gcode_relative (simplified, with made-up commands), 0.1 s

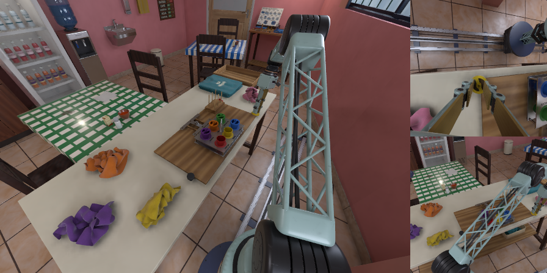R 793 -523 42, -15 26 -95, -37 88 30, 30. Base. Head -22 44. Camera 56 179 700, 66 -27 -70, -38 -93 0

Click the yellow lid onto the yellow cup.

G91 G1 X0.0 Y0.0 Z0.0 A0.0 B0.0 C0.0 S20.3
